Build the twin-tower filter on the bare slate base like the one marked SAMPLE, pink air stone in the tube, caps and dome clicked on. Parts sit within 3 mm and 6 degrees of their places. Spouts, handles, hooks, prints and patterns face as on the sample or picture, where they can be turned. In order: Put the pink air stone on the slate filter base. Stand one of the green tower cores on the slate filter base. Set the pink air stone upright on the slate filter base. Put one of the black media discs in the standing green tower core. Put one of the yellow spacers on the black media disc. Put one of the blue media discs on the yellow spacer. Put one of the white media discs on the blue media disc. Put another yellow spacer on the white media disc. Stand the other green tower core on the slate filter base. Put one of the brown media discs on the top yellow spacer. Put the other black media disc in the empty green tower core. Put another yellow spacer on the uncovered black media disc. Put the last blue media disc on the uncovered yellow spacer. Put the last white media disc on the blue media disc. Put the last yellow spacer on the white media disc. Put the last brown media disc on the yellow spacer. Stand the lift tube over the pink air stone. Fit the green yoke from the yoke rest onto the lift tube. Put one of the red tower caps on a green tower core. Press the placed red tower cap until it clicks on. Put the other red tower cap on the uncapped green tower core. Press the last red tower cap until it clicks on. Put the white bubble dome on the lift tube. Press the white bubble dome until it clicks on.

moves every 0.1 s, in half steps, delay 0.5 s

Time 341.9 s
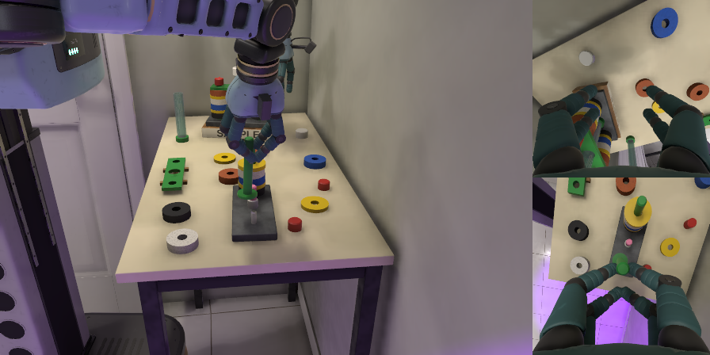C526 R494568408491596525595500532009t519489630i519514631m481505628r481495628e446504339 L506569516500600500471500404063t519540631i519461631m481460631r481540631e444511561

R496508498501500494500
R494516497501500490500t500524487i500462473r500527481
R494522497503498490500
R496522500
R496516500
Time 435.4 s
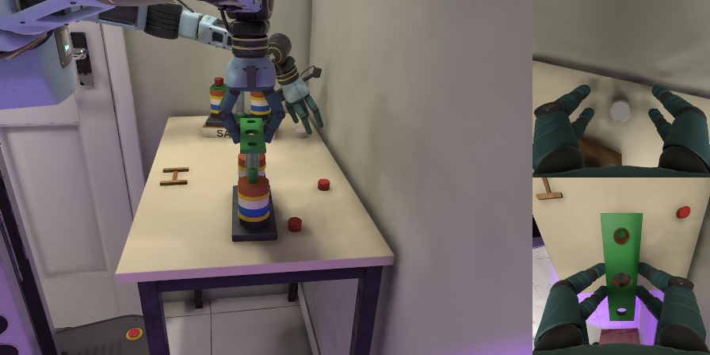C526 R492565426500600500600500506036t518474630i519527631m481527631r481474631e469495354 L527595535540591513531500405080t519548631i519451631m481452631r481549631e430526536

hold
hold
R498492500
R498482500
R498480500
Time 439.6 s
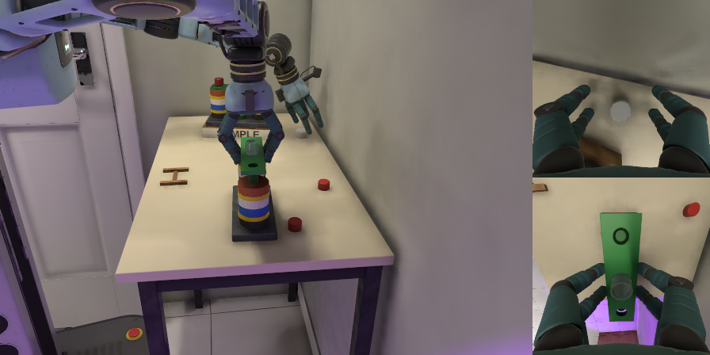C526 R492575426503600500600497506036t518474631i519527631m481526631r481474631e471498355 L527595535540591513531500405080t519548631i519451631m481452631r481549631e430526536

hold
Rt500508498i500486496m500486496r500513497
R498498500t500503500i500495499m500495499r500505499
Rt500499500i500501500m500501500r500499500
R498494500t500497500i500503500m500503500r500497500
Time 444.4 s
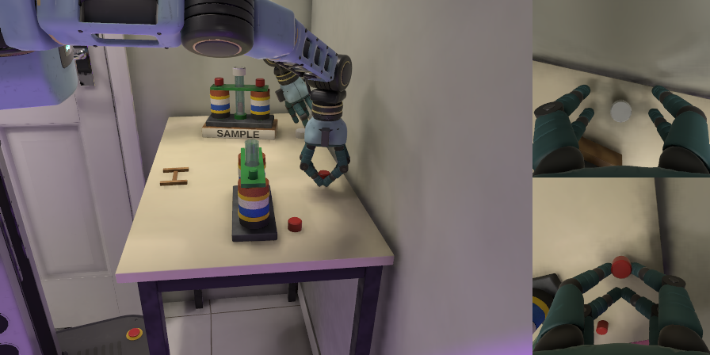C526 R528594444501600500599499488018t518484630i519518631m481506626r481494627e482510388 L527595535540591513531500405080t519548631i519451631m481452631r481549631e430526537

R430428418498460502500
R419430429498460502500
R410432438498460502500e441486413
R401444445498460502500e440498421
R401460451498460502500e439506427
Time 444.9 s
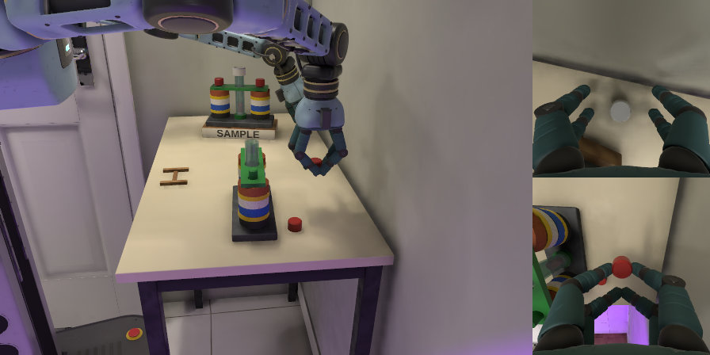C526 R520578424501600501599499517018t518484630i519518631m481506627r481494627e476501364 L527595535540591513531500405080t519548631i519451631m481452631r481549631e430526536

R419494463498466502500
R448522476498474502500
R473528489
R488518497500494502500
R494504499500498502500
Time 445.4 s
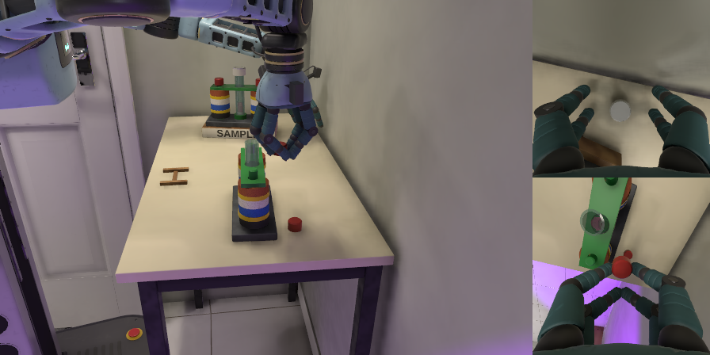C526 R502566410501600501590498545018t518484630i519518631m481506627r481494627e463499344 L527595535540591513531500405080t519548631i519451631m481452631r481549631e430526536

R496500500
hold
hold
R498508500500500496500
R498518500501500492500
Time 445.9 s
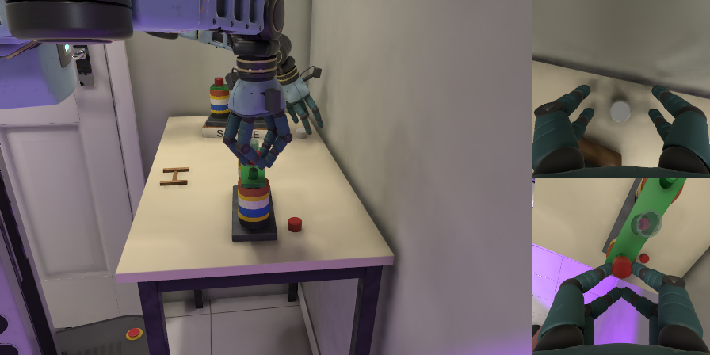C526 R495569407501600500584499555018t518484630i519518631m481506627r481494627e459502340 L527595535540591513531500405080t519548631i519451631m481452631r481549631e430526536

R496524500501500492500
R496522502
R498514500
hold
hold
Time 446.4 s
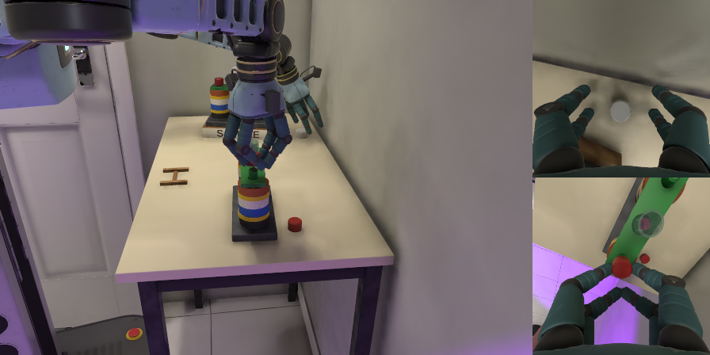C526 R495570407502600500584498555018t518484630i519518631m481506627r481494627e459503340 L527595535540591513531500405080t519548631i519451631m481452631r481549631e430526536

hold
hold
hold
R498504502t500511496i500481493m500493497r500507497
R498508502t500504499i500493498m500498499r500502499
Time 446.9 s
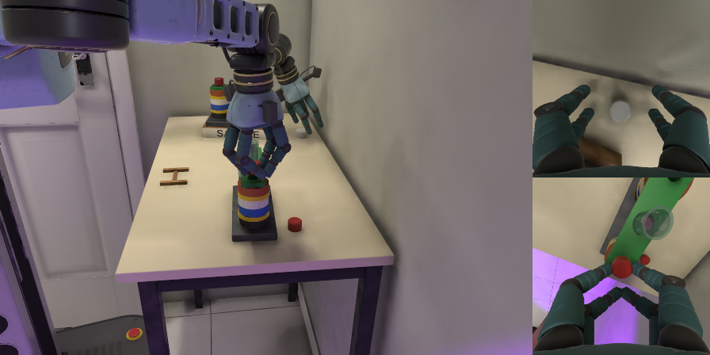C526 R495574407504600501584496555018t518484630i519519631m481506627r481494627e459504340 L527595535540591513531500405080t519548631i519451631m481452631r481549631e430526536

Rt500499500i500501500m500501500r500499500
R498498500t500497500i500503500m500503500r500497500
R496474500t500495500i500505500m500505500r500495500
R498456502t500489500i500509499m500514502r500485502
R505456507t500491500i500507499m500515503r500484503
R515472514t500495500i500503499m500514503r500486503
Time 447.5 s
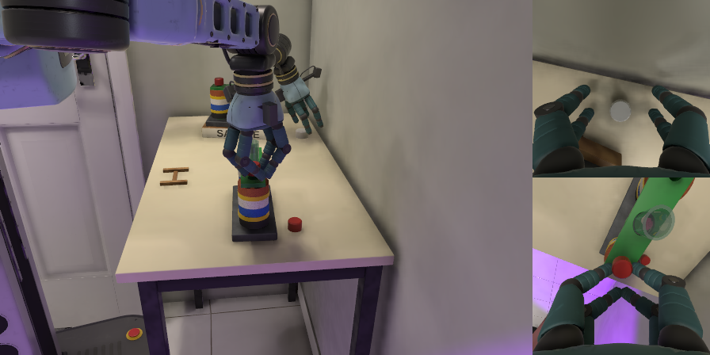C526 R495575407504600501584496555020t518484631i519519632m481507627r481494627e459504340 L527595535540591513531500405080t519548631i519451631m481452631r481549631e430526536

R526490521r500491502
R532500524i500499500m500505501
R524502519m500503501r500497501
hold
hold
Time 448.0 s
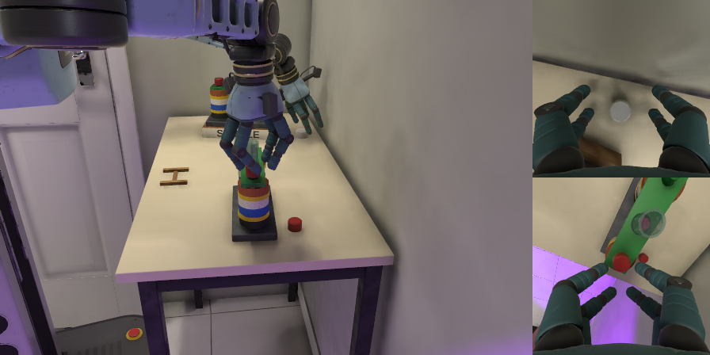C526 R496569408504600501584496555038t518473631i519528631m481519629r481480629e459502340 L527595535540591513531500405080t519548631i519451631m481452631r481549631e430526536

hold
hold
hold
R498506502500500498500
R496512502
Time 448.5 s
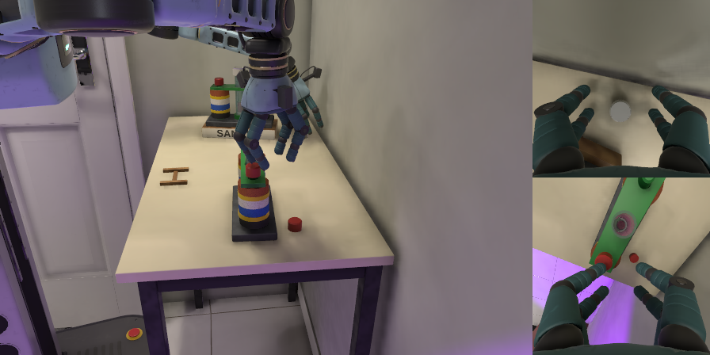C526 R501569411504600501584497555038t518473631i519527631m481526631r481474631e463501344 L527595535540591513531500405080t519548631i519451631m481452631r481549631e430526536

R496516502
R498520500
R500526500e507498509
R502532500t500499501
R504530500t500498502
